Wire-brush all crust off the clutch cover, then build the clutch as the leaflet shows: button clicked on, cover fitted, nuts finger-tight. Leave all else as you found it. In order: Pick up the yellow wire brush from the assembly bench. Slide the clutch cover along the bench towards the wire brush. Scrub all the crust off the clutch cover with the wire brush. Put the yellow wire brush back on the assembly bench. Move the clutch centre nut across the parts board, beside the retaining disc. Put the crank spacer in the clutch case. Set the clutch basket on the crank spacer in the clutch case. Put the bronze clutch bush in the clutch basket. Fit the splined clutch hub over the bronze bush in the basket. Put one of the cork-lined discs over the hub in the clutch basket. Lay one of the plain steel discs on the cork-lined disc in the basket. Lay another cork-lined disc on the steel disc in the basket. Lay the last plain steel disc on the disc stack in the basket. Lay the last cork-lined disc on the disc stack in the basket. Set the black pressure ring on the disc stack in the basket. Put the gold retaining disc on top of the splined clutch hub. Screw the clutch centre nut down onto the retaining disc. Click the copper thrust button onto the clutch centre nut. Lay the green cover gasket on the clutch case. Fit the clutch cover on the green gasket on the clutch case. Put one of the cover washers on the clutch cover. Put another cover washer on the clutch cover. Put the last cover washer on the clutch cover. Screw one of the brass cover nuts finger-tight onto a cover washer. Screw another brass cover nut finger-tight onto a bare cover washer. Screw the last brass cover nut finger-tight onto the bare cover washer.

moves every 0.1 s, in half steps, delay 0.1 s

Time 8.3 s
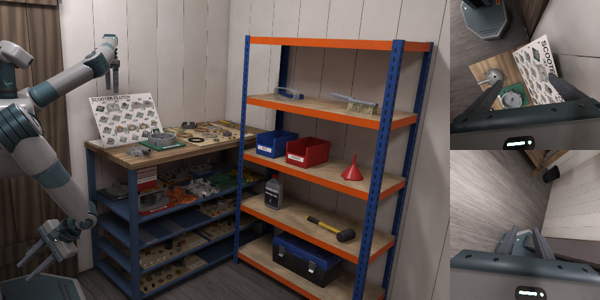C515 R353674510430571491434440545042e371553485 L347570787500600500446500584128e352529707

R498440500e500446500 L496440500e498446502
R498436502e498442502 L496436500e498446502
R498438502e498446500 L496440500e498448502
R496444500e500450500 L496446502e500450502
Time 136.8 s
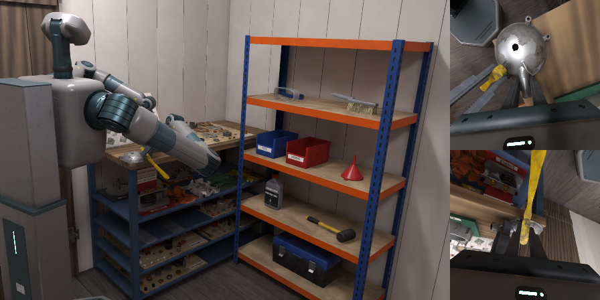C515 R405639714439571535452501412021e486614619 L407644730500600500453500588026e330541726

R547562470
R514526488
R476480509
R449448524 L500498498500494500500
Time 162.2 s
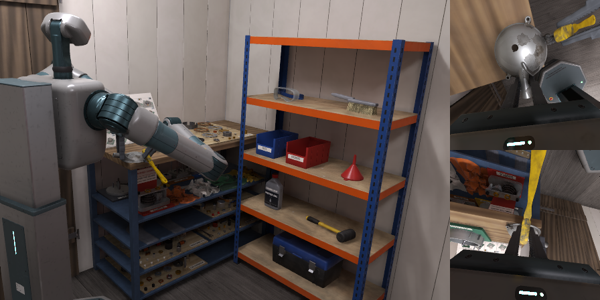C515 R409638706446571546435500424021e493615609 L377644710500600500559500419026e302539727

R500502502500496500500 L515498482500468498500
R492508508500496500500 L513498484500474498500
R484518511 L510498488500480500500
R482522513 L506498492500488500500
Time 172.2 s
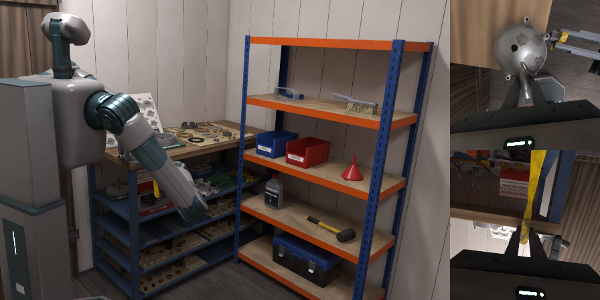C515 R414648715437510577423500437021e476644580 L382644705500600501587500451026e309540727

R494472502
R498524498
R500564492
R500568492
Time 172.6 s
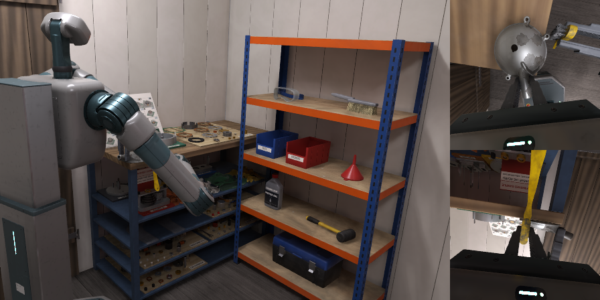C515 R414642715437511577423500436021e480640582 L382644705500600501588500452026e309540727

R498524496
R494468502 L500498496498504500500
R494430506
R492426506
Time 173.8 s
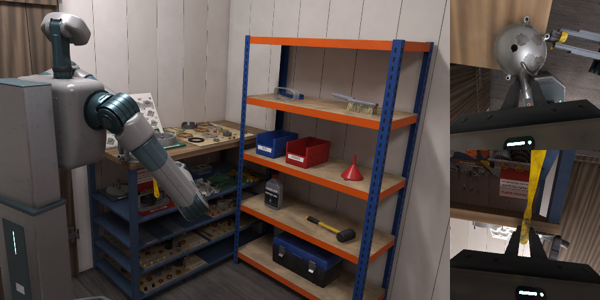C515 R414648715437510577423500437021e477643580 L382644705500600500587500451026e309540727

R496470502 L502498494
R498520496
R498536494
R498522496
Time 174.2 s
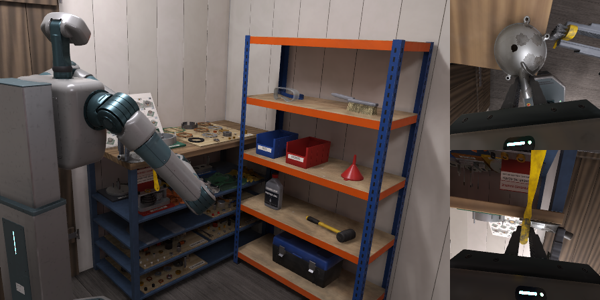C515 R414642715437511577423500436021e482639582 L382644705499600500587501451026e309540727

hold
hold
hold
R500528498
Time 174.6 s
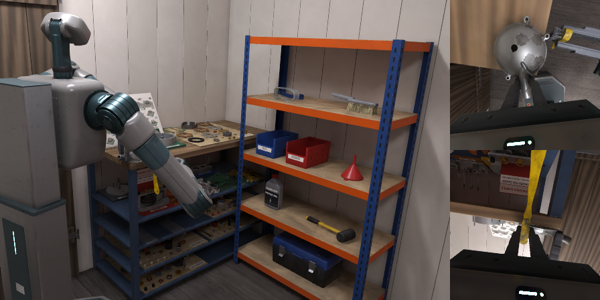C515 R414645715437510577423500437021e480641581 L382644705499600500587501451026e309540727

R500548496
R498520498
R496472502
R494458502
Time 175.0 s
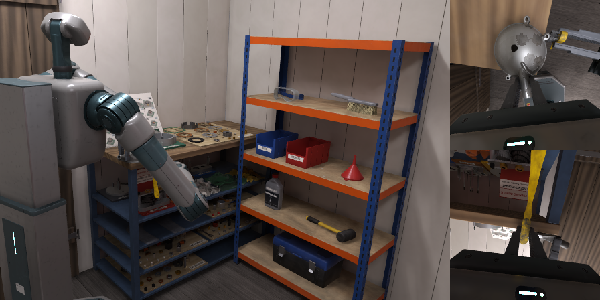C515 R415649715437510577423500437021e476644580 L382644705499600500587501451026e309540727

hold
R496490500
hold
hold
R502494492
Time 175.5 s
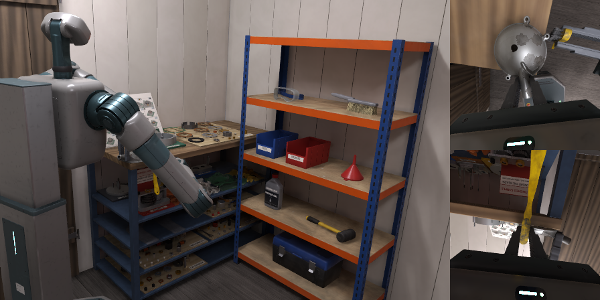C515 R414645715437511577423500437021e480641581 L382644705499600500587500451026e309540727

R511492482
R523490469498498498500 L504498494500498498500
R531484459496494494500 L508498494500488498500
R529478467492486488500 L516498491500474500500
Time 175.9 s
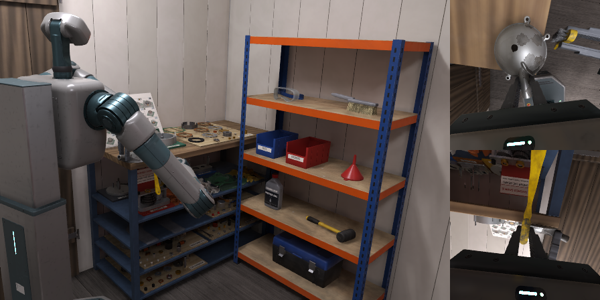C515 R417644712437512576423500436021e482640579 L382644705500600500587500451026e309540727

R519472481489480482500 L524498489500462500500e528500501
R508468496485474475500 L530498489500452500500e532498501
R506468504481472471500 L532498493500446500500e536500499
R504466506479472469500 L532498493500446500500e536506499
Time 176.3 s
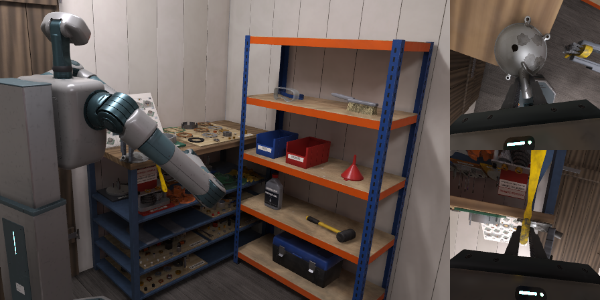C515 R420640709430525567432504427021e491630581 L387644703500600500597500474026e313540727

R504464506479472469500 L528498495500452500500e532506499
R504462504481472471500 L522498495500462500500e526502499
R504464504481470471500 L514498498500474500500
R506464504481470471500 L506498498
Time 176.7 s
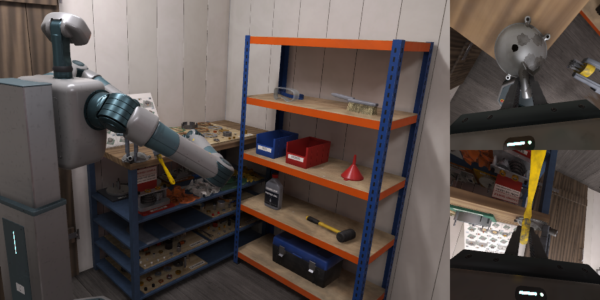C515 R421634710426546549447505415021e499616595 L392644703500600500600500503026e319541727

R506464506481472469500
R506464506481474471500
R506466504483476473500 L500498498502500498500
R504472500487480480500
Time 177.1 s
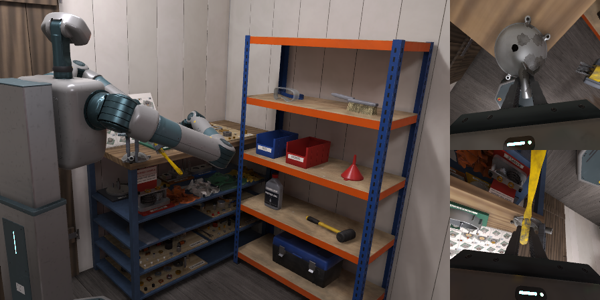C515 R423628711429563530464502407021e500602611 L393644703499600499600501506026e320541727

R504480500490486486500
hold
hold
hold
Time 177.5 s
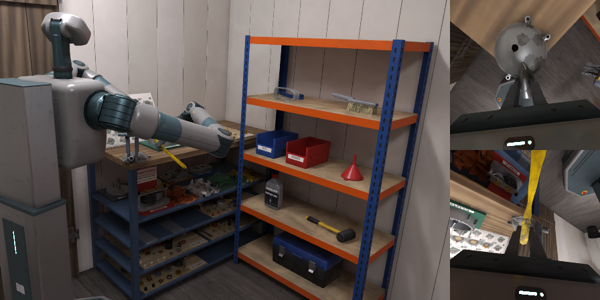C515 R423625712432571520471500404021e498594620 L393644703500600500600500507026e320540727

L500498498500500500520
hold
hold
hold
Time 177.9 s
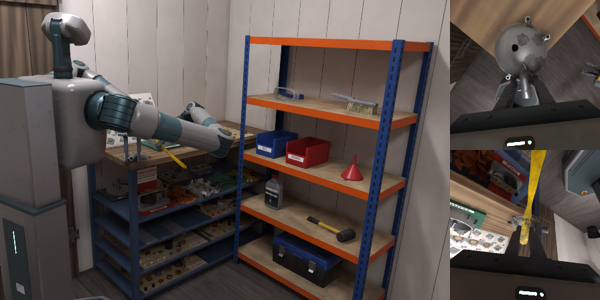C515 R423625712432571520471500404021e498594620 L393644703500600500600500507046e320540727

L498496498
L498486498
L498474498
L498456500502506496500
L498444504502512492512
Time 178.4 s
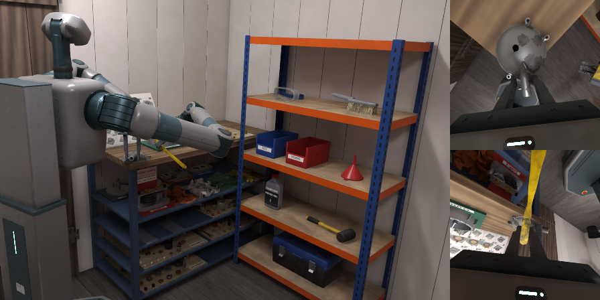C515 R423625712432570520471500404021e498594620 L393641703500600500600500506046e319539727

L494448510505528484500
L491462516509544476500
L489480522513558470500e410506499
L487488526517564467500
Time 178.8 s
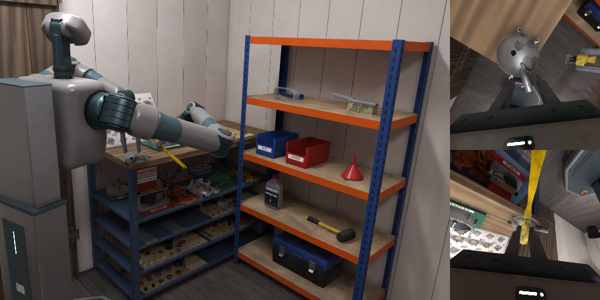C515 R423625712432570520471500404021e498594620 L392633705511599503598489486058e310536726

L487494528521568465500
L487494526525568463500
L487494526529568463500e393534480
L485494526533564465500
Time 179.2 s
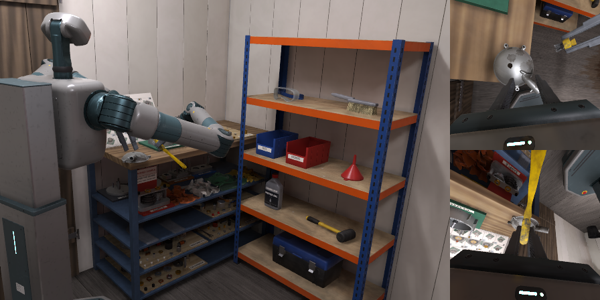C515 R423625712432570520471500404021e498594620 L390632710535593506579474445058e291540725

L487492526539562465500
L487492526541560465500
L487492526545558467500e411536467
L487494524547554468500e423528467
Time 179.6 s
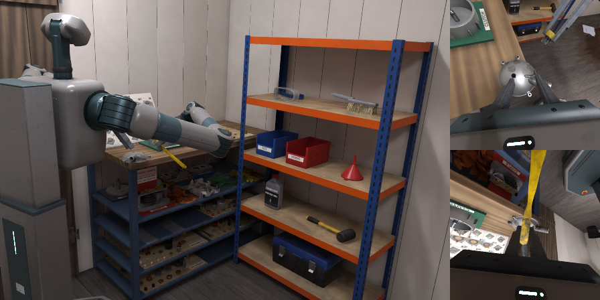C515 R423625712432571520471500404021e498594620 L387631715557581509545478413058e271546720

L491504520543546473500e441532474
L495516516535534479500e463536483
L502534508520520487500
L508544502510510492500
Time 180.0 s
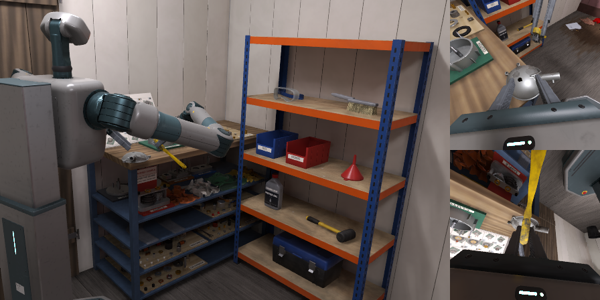C515 R423625712432571520471500404021e498594620 L386633719572569511517497402058e260552715

Re498500504 L508542500e506546504
L504534498e508540502
L500522498e504530500
L498524498e506520502
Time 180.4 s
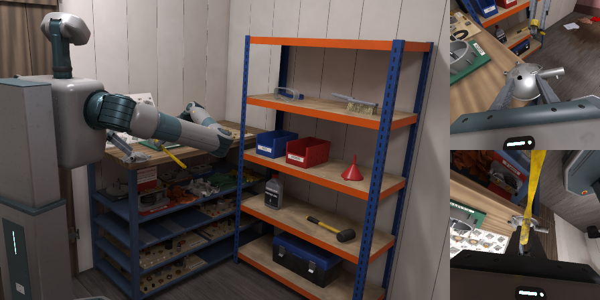C515 R423625712432571520471500404021e498594620 L387638720575566511514500401058e259560714

Le510514504
hold
L498524498
hold
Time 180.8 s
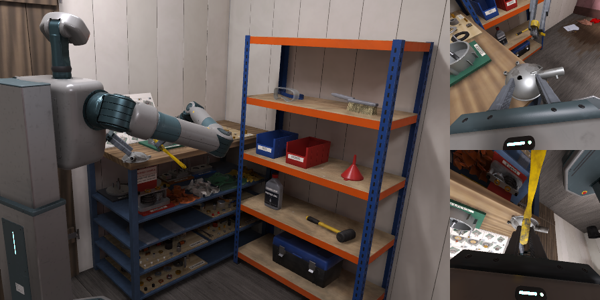C515 R423625712432571520471500404021e498594620 L387638720575565511514500401058e258561714

hold
R492500506494506496500
R484502511488514490500
R473502519481522483500
R469504523477526481500
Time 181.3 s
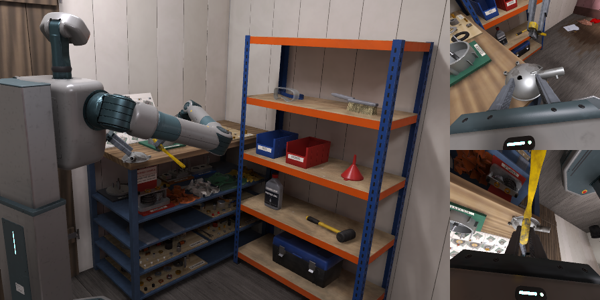C515 R421625713436574520466497406021e497592622 L387638720576565511514500401058e258562714

R465504525475530481500
R465506525475532479500
R465506523475532479500
R463504523475530479500
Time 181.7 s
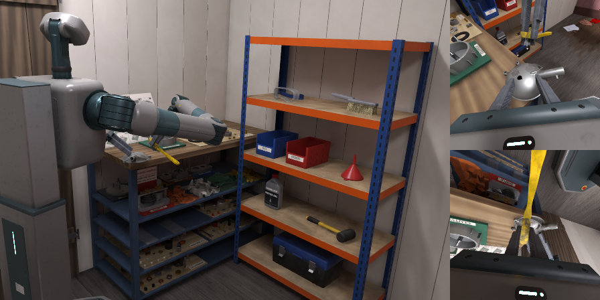C515 R415626717449584518448487415021e492585631 L387638720576565511514500401058e258562714

R465504523473530479500
R465502523473530479500
R465502521475532479500
R465502521475532479500
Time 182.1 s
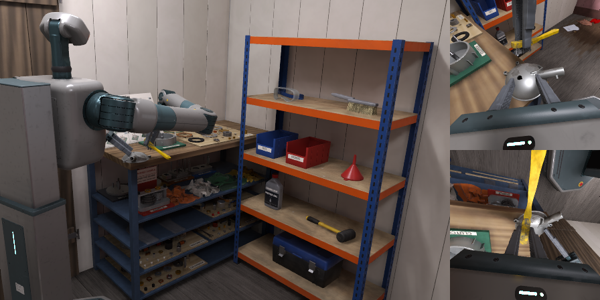C515 R408627722464593511431482430021e482578643 L387638720576565511514500401058e258562714

R463502521475530479500
R463504521473530479500
R463502521475530479500
R465504519477530479500
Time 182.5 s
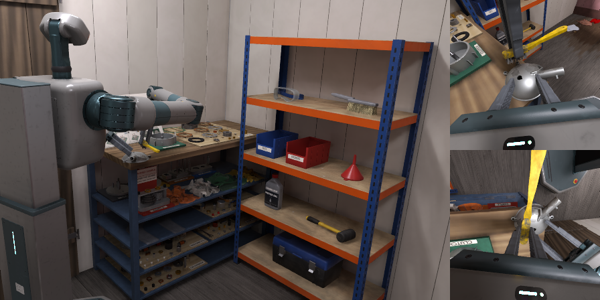C515 R401628726478597501417481448021e467571655 L387638720576565511514500401058e258562714

R470516513481524483500
R476534505486518488500
R486540500
R492534504498504498500
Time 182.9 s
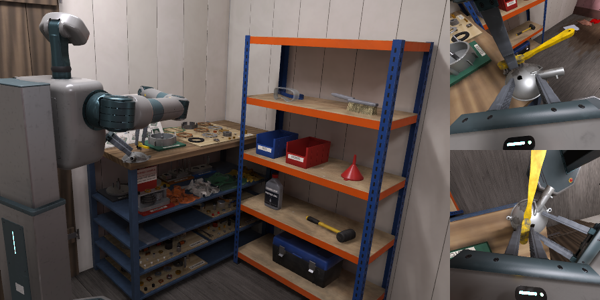C515 R395632728487599492409485463021e451568662 L387638720576564511514500401058e258562714

R487520528
R481510545
R489508518
R509506470
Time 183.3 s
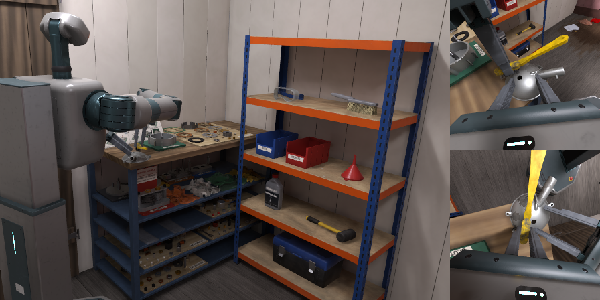C515 R393635733487599490408484464021e443569664 L387638720575565511514500401058e258561714

R528504431
R533506423
R513508468
R489508526
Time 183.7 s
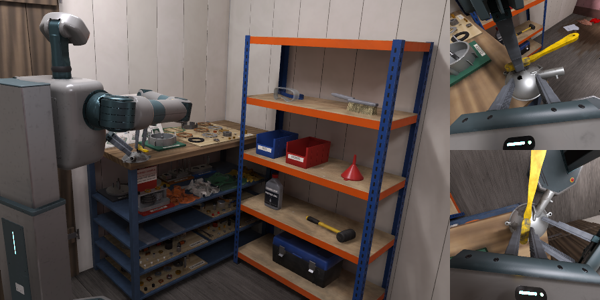C515 R397634723487599493408486463021e455570660 L387638720575565511514500401058e258562714

R472510565
R468510571
R487508526
R511506470
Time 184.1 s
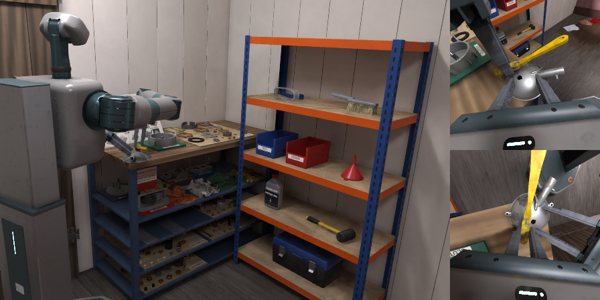C515 R393635733488599489408485464021e443569664 L387638720576564511514500401058e258562714

R530504431
R533506423
R513508470
R487508526
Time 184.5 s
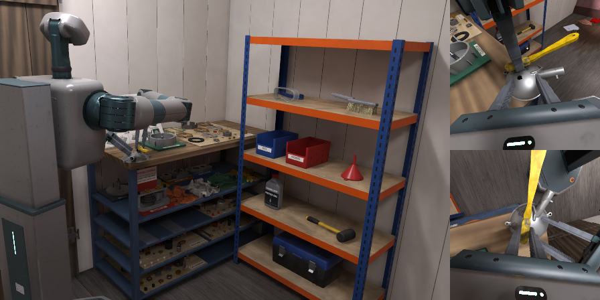C515 R397634723487599493408486463021e455570660 L387638720575565511514500401058e258561714

R472510565
R470510571
R489508526
R511506470
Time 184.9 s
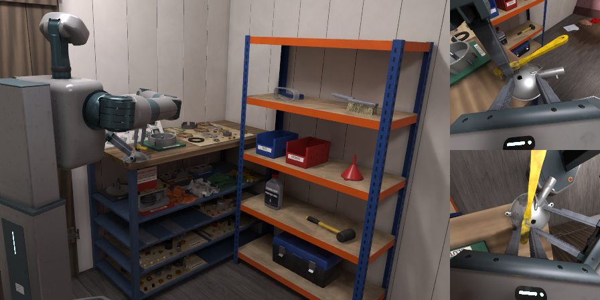C515 R393635733487599489408484464021e443569664 L387638720576565511514500401058e258562714

R530504431
R533506423
R511508468
R487508524
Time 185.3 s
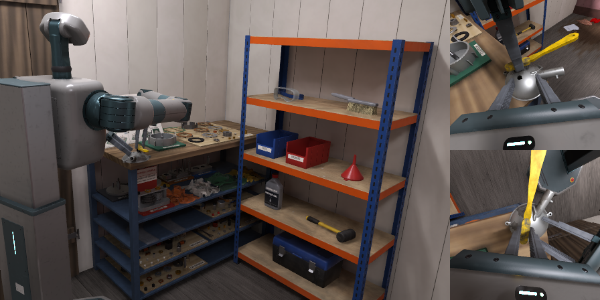C515 R397634723487599493408486463021e455570660 L387638720575565511514500401058e258561714

R472510561
R474510565
R495510518
R519506463
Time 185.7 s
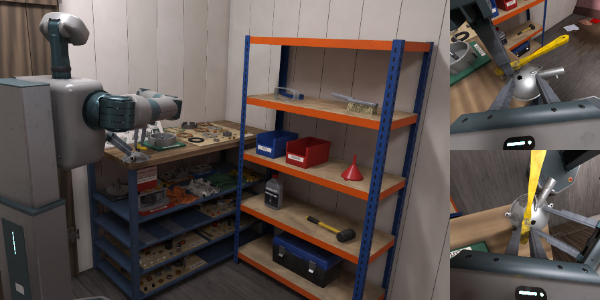C515 R393635732488599490408485464021e444569664 L387638720576565511514500401058e258562714

R537506423
R539506415
R519508461
R495508518
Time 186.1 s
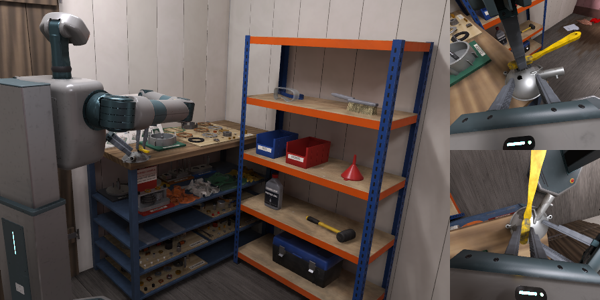C515 R399635721487599493408485463021e457570659 L387638720575565511514500401058e258561714

R478510557
R476510563
R493508518
R515508466
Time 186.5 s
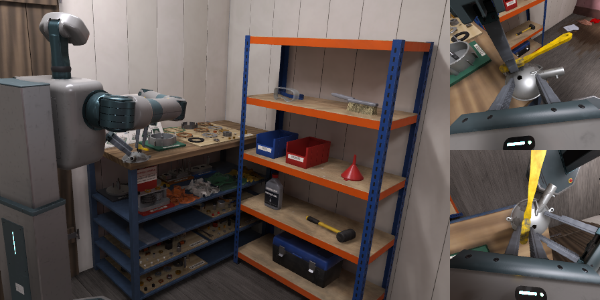C515 R396635729487599490408484464021e449569663 L387638720576565511514500401058e258562714

R530506429
R533506423
R511508470
R489508522
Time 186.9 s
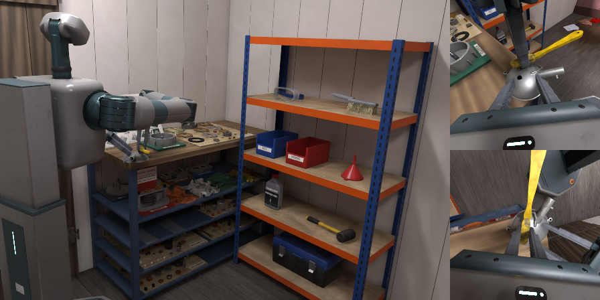C515 R400635720487599493408485464021e460570658 L387638720575565511514500401058e258561714

R483508535
R487508524
hold
hold
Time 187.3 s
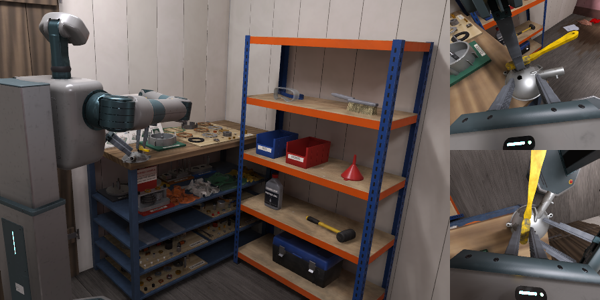C515 R398635724487599491408485464021e455570660 L387638720576565511514500401058e258562714

hold
R489510528
R482510547
R491508520
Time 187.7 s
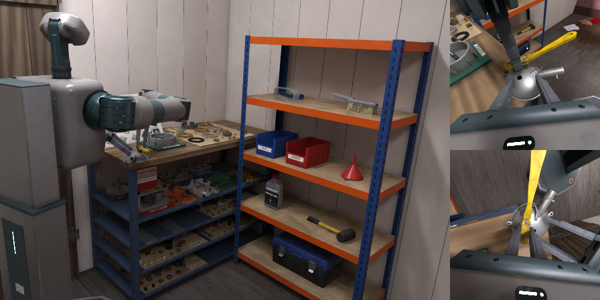C515 R397635727487599491408484464021e453569661 L387638720575565511514500401058e258561714

R511508470
R528506431
R533506423
R513508468
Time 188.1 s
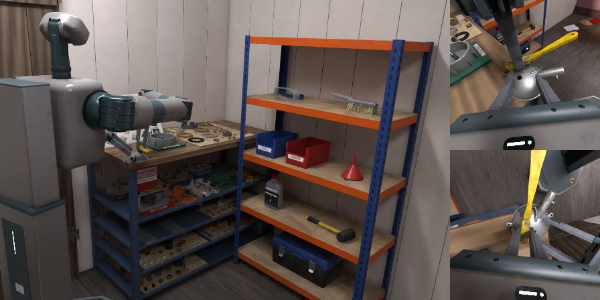C515 R399635723487599493408486464021e456569660 L387638720575565511514500401058e258562714

R489506520
R485498538
R495490528500498496500
R525494519506496490500
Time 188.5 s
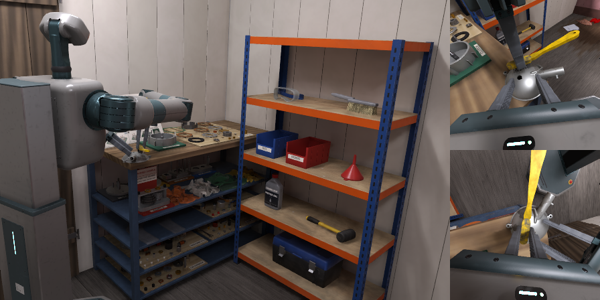C515 R398635724487599491408485464021e456570660 L387638720576565511514500401058e258561714

R551502518513492484500
R559518520515490482500
R551528520513490484500
R532532513508494488500
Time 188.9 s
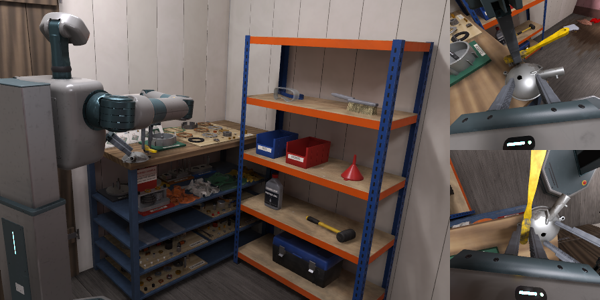C515 R406636728496600498409496458021e457567660 L387638720575565511514500401058e258562714

R514528508
R493516524
R483506537500500500500
R492506514
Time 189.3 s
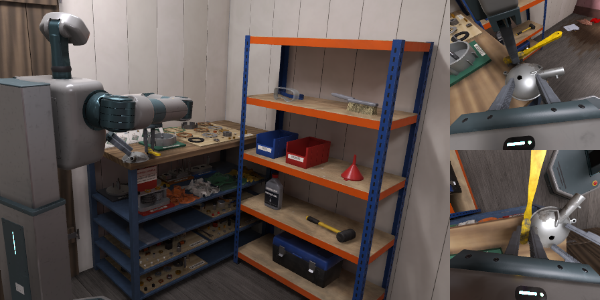C515 R408640731500600500410500457021e456569660 L387638720575565511514500401058e258561714

R511506476
R528506443
R532506437e565516470
R513506474
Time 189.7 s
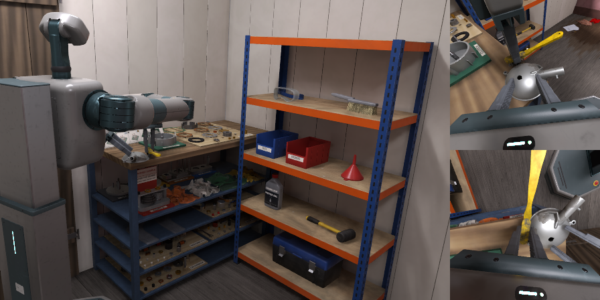C515 R409640727500600501410501457021e458568659 L387638720575565511514500401058e258562714

R489506522
R472506553
R470506557
R489506520
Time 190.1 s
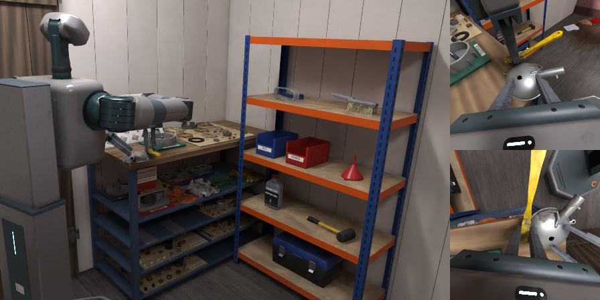C515 R408640731500600499410500457021e457569660 L387638720575565511514500401058e258562714

R513506476
R530506443
R530506437
R511506474
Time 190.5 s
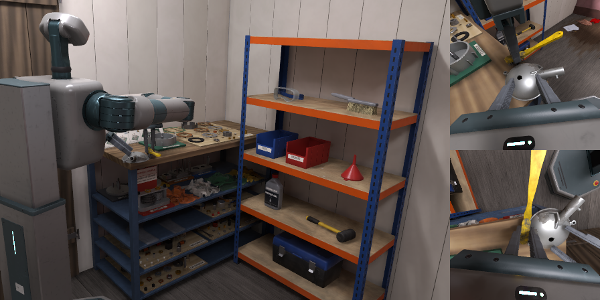C515 R410640727500600501410501457021e458569659 L387638720575565511514500401058e258562714

R489506522
R472506553
R470506557
R489506520
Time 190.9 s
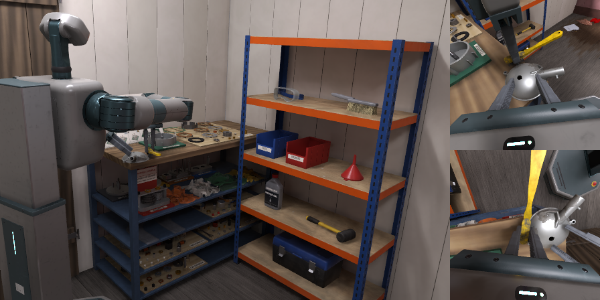C515 R408640731500600499410500457021e457569660 L387638720575565511514500401058e258562714

R513506476
R530506443
R530506437
R511506474
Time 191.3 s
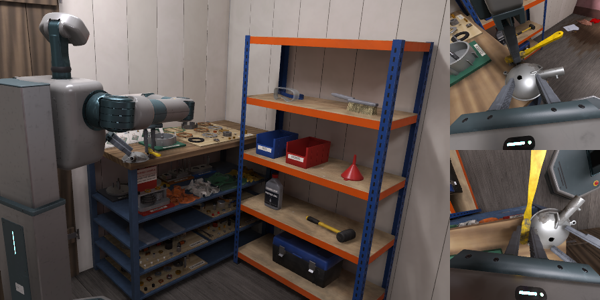C515 R410640727500600501410501457021e458569659 L387638720575565511514500401058e258562714

R487506522
R472506553
R470506557
R489506520
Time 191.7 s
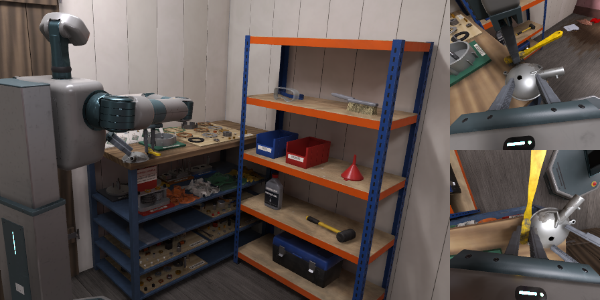C515 R408640731500600499410500457021e457569660 L387638720575565511514500401058e258562714

R513506476
R530506443
R532506439
R511506474
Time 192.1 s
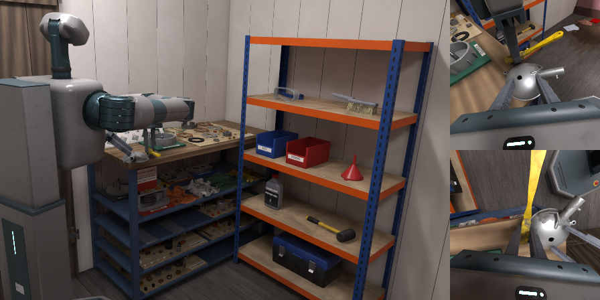C515 R410640727500600501410501457021e458569659 L387638720575565511514500401058e258562714

R489504518
R481494529496500502500
R487486520498500504500
R496480504494500514500
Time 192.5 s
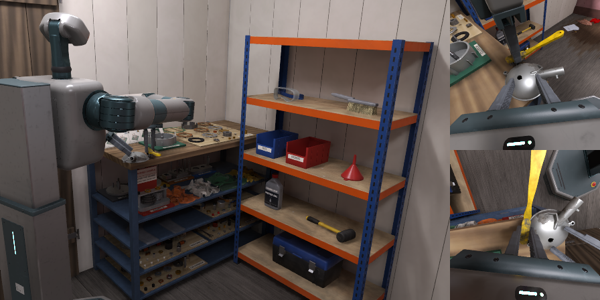C515 R409639729500600499410499457021e458569659 L387638720576565511514500401058e258562714

R498482496489500526500
R494488494485502536500
R492494494483502539500
R492494494481502539500
